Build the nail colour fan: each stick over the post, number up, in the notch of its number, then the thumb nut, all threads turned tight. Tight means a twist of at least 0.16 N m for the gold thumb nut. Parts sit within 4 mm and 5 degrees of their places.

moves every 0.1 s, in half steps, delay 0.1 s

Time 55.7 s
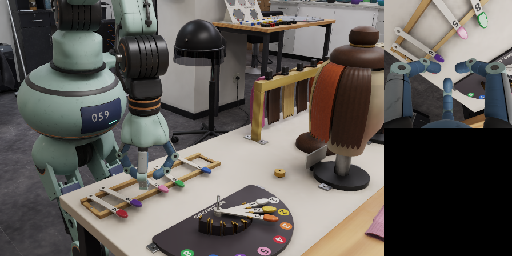C522 R473597418499600501586501449028t500478632i519511632m481511633e453471470

R396516523500520500500
R402522522498518499500
R418524517498512499500
R442522513500508500500
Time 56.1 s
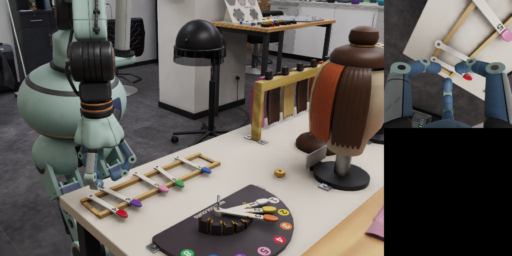C522 R451601423500600500578500437028t500478632i519511632m481511633e443466469

R468516507
R488508505
hold
R501500498
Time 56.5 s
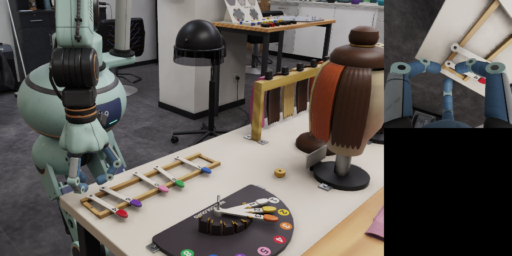C522 R445604425500600500576500436028t500478632i519511632m481511633e439466468

R501500498
hold
R500502500
R500512500
R502522501
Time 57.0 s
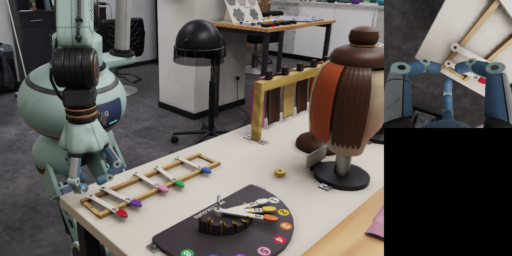C522 R445604424500600500577500436028t500478632i519511632m481511633e440467467

R502528501
R501526503
R500520500
R500514500
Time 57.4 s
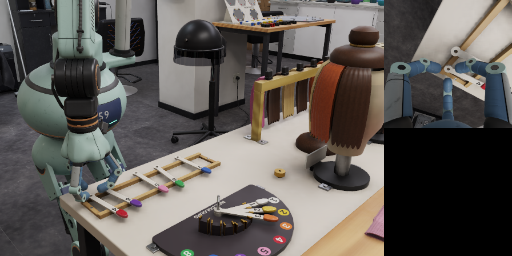C522 R446609425500600500577500436028t500478632i519511632m481511633e440470465

R500508500
hold
hold
Rt500505500i496497500m505498500
hold
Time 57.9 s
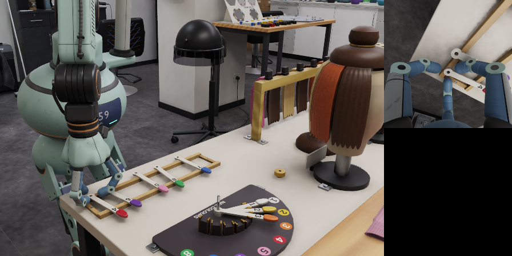C522 R446611425500600500577500436028t500478632i519511632m481511633e441472464

Rt500505500i496497500
Rt500503500i496498500m504497500
Rt500503500i496498500m504497500
Rt500503500i496498500m504497500
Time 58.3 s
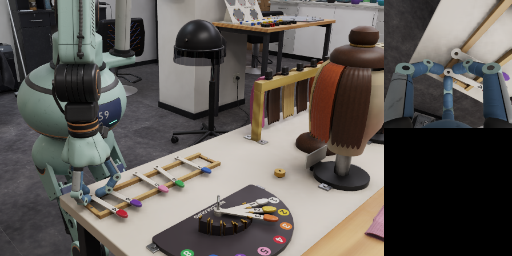C522 R446611425500600500577500436018t500483632i515508633m486508633e441472464

Rt500504500i496498500m505498500
Rt500504501i500500499m500501500
Rt500499500i498499499m502500499
Rt500501498i495498496m505498496
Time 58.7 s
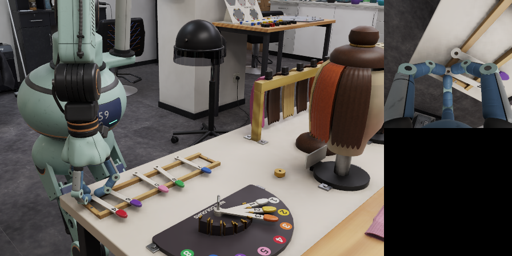C522 R446611424500600500577500436012t500486633i513507634m488506634e441472464

Rt500501498i494497496m507496495
Rm506497496
Ri494498497
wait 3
R500494500
R500486500
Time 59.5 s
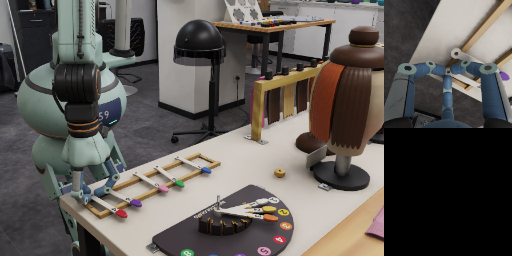C522 R446611425500600500577500436012t500487632i513506633m487506633e441472464

R500480500
R500480500
R500478500
R500478500
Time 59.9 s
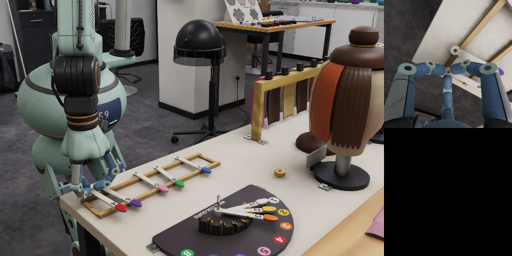C522 R446607425500600500576500436012t500487632i513506633m487506633e440469466

R500486500
hold
hold
R500500500
R500498500
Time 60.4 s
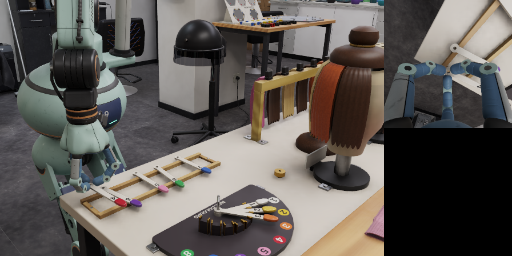C522 R446604425500600500577500436012t500487632i513506633m487506633e440467467

R508488498
R524478495
R547468490500498500500
R568462486
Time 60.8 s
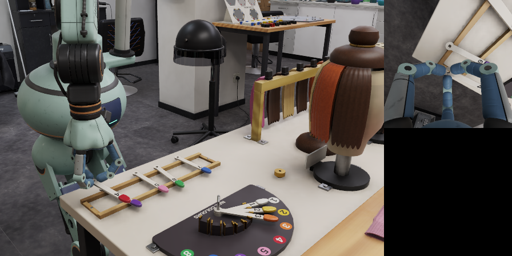C522 R448602424500600500576500436012t500487632i513506633m487506633e440465469

R584466479500496500500
R594474478
R598482478502498501500
R601486478502496501500
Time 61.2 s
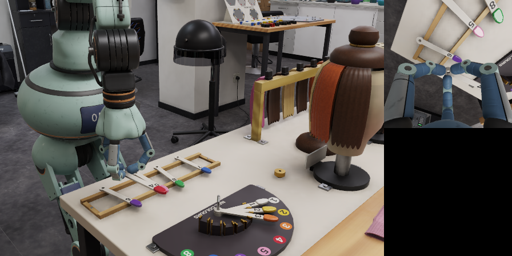C522 R468594420500600500578500437012t500487632i513506633m487506633e447465472

R601492478
R600496479498496499500
R598500478
R601504478501498498500
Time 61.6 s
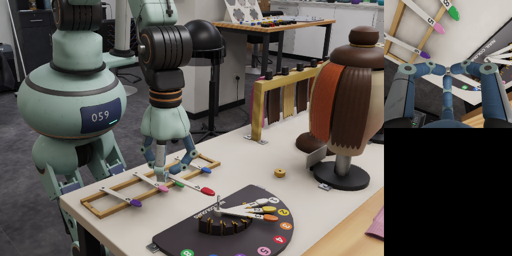C522 R489592415499600500580501440012t500487632i513506633m487506633e457472472

R595510479501498498500
R584512482500496500500
R564512486i494498496m507499496
R540512491
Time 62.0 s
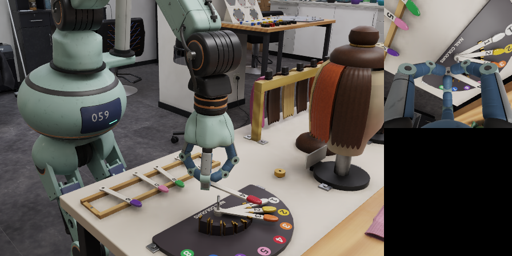C522 R509594411498600501581502441012t500487632i513506633m487506633e466484470

R519506495
hold
R500500500
hold
